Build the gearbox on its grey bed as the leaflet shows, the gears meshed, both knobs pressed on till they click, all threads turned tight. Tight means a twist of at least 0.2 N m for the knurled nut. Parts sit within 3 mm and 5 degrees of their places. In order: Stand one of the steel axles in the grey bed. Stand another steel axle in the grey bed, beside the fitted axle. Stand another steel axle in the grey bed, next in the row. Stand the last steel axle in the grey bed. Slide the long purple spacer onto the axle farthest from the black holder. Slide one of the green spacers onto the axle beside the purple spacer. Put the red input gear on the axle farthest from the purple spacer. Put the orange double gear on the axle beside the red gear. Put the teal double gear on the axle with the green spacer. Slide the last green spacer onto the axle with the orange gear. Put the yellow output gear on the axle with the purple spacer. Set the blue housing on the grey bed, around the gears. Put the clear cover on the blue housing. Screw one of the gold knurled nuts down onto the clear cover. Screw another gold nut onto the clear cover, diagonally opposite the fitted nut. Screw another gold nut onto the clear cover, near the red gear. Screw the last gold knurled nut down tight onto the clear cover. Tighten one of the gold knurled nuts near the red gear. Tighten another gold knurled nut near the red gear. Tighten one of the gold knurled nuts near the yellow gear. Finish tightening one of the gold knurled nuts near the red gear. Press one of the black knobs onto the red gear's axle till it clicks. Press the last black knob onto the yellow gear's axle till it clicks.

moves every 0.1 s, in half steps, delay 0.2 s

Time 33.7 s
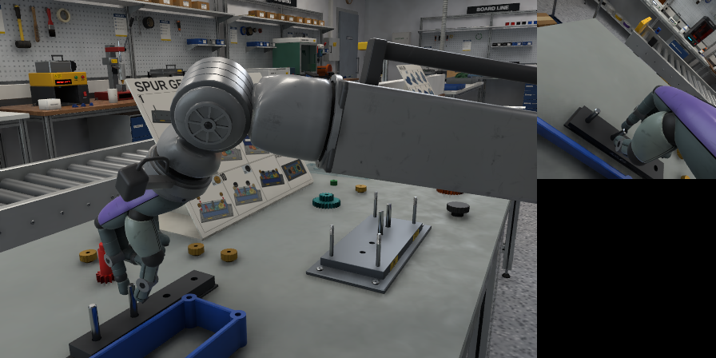C514 R461557361500600500416500555000t515539622i515565623m507536587r492531578l482532570e511511350

Ri501495499
hold
Rt500506497i500498500
Rt500509496i500496499m500498496r500499496l501500498
Rt500508497i500497500l501499497
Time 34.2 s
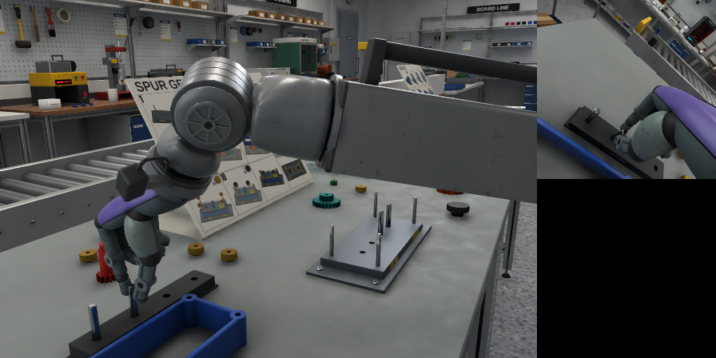C514 R461557361500600500416500555000t515539623i516560622m507537587r492531578l482532570e511511350

Ri501496499m500498496r500499496l501499496
Rm500498496r500499496l501499497
Ri501495499m500498496r500499496l501500497
Rm500498496r500499496l501500497
R501494501t500508497m500498496r500499496
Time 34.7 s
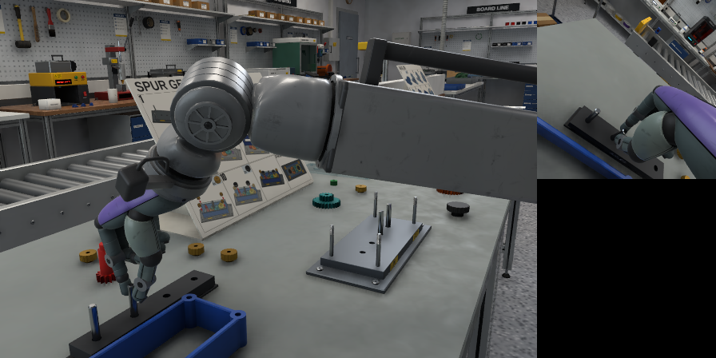C514 R461557361500600500416500555000t516541622i516560622m506537585r492530574l483531566e511511350

R501476501t500509497i500494499m500498496r500499496l500500498
R506456503m500498496l500500498
R520440511i501494499m500499496r500500497
R537432521t501510496i501494498m501499496r500500497l501500498
R559438536i501493498m501499496
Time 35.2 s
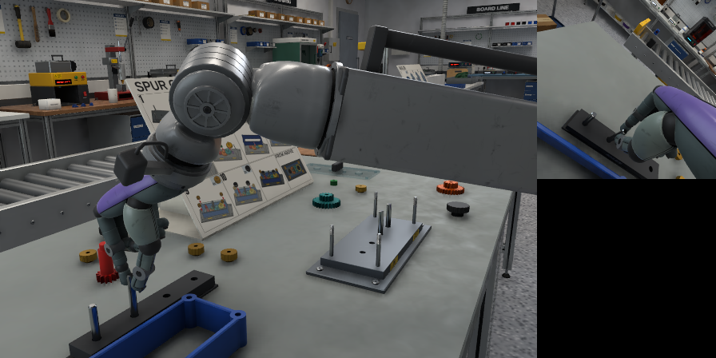C514 R461553362500600500416500555000t515541622i516560622m506535582r492528569l483531561e512508350

R575450546m501499496r500500497
R584464548i501491498m500499496l501501499
R586472551t500511496i501490498m500499496r499500497
R589478554t501512495i502489497m500499496l500500499
R589482557t501513495i502488497m500499496r499500497l500500499
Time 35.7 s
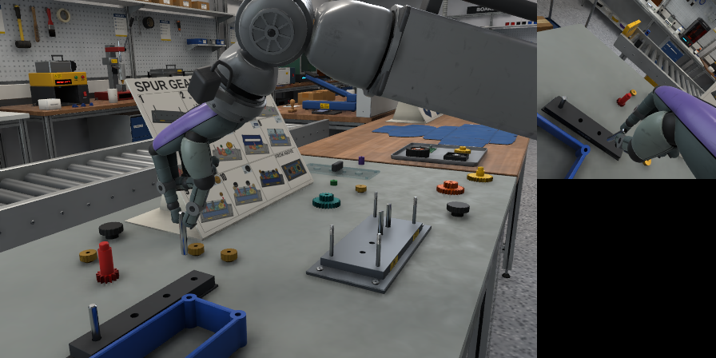C514 R477539371499600500416499555000t516542622i516560622m507535578r492528567l483531559e527496358

R591488555i502489497m500499496
R589492554m500499496
R588498552
R589500554m500499497
R589504554
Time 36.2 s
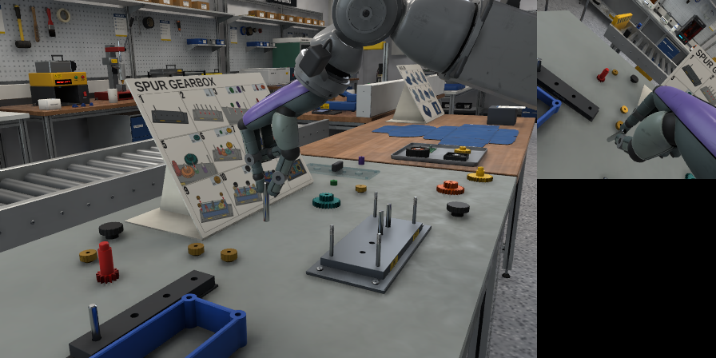C514 R500535386499600500416499555000t515541622i517559622m507534573r492528564l483531557e550494370

R588510555
R587518554
R585524553
R579534547
R565540539
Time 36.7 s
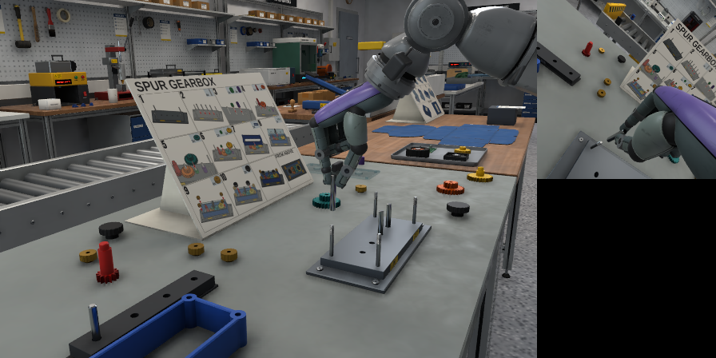C514 R524538400499600500416499554000t515541622i517559622m507533571r492528564l483531557e572497382

R540540524
R520534511
R509518505
hold
hold
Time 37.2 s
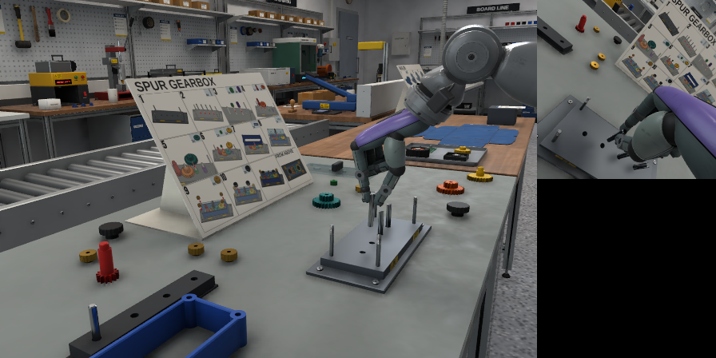C514 R538548408499600500416499554000t515541622i517559622m507533571r492528564l483531557e585506388

hold
R503502500
R501506501499500499500
R501508501
R501506501497500500500
R503506500497500500500
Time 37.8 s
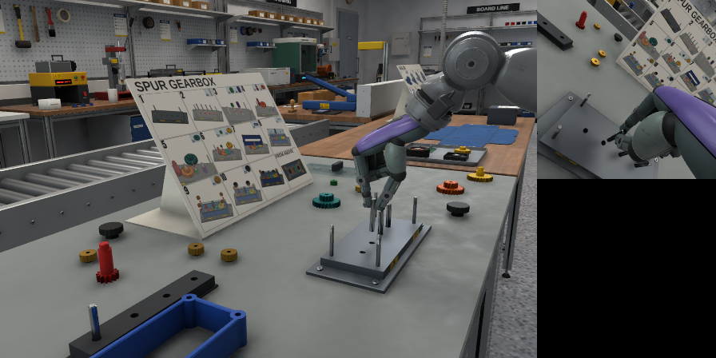C514 R538550409500600500416500555000t515541622i517559622m507533571r492528564l483531557e585507388

R504506501
R503508500499500499500
R501510501
R501508501
R503506500
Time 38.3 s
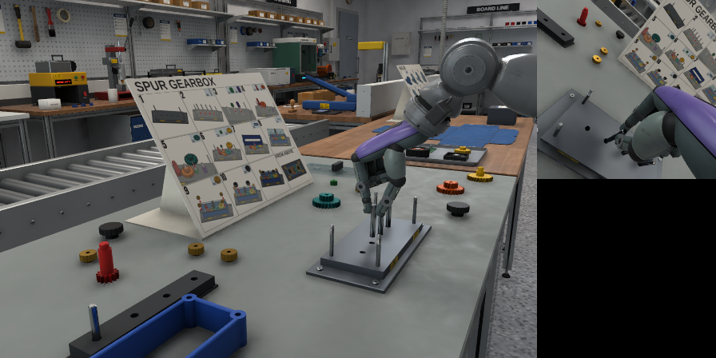C514 R538552409501600498416502555000t515541622i517559622m507533571r492528564l483531557e585509389

R503504500
R501502501
R501502501
Rt503514494
R501502499
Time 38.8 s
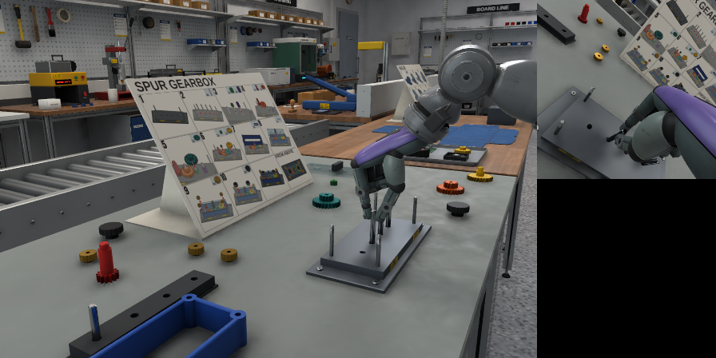C514 R538554409501600498416502555000t515541622i517559622m507533571r492528564l483531557e585511389

hold
R503504500
R503506500
R501508501
R501506501
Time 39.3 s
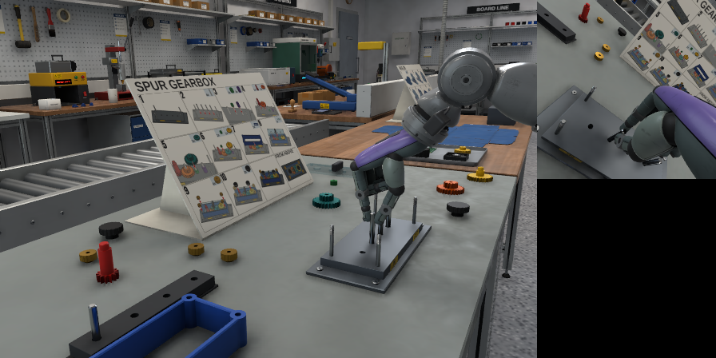C514 R538555409501600498416502555000t516541622i517559622m507533571r492528564l483531557e585512389

R503504500
hold
hold
R501498501t502513495i501490497
R501498501500498500500t501506498i501495499r500500499
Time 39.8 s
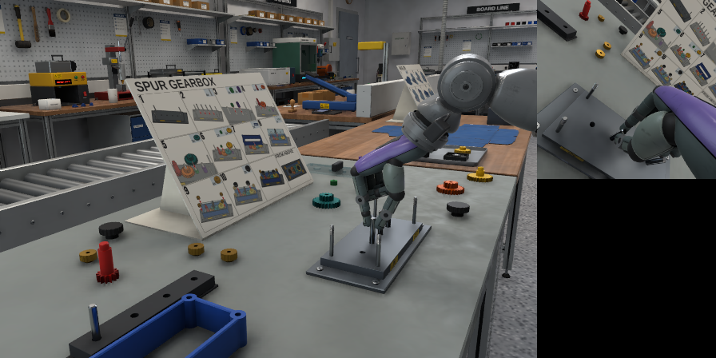C514 R538557409501600498416502555000t516541622i517559622m507533571r492528564l483531557e585513389

R501498501500496500500t500499500i501500500r499500500
Ri500501500r499500500
Rr500500499
Rt500500499i499501500r500500499
Rt500499499i500502500
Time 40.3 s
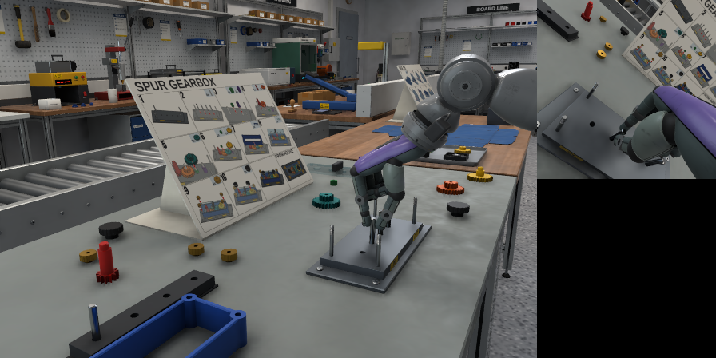C514 R538557409501600498415502553000t516539623i517560622m507533570r491528565l483531557e585513389

Rt500494500i499505501m500500502r500500501l500500502
Rt500490500i499507501m500500506r500501505l500500506
Rt499492500i499505501m500501511r500501505l500499508
Ri499501500m500501506r500502510l500500505
R503494500i500498500m500501503l500501507
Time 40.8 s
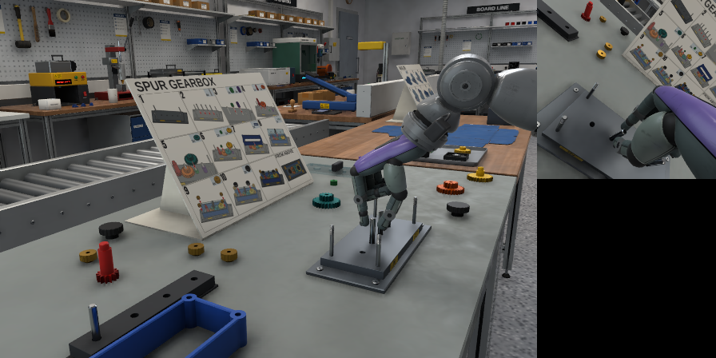C514 R538557409501600498415502553000t516534622i516565623m507533573r492528566l482531559e585513389

R503480500m500501503r499502506
R497464497i500499500l500502506
R481456485500498500500m500502507r500501502
R461456472
R436464457500498500500
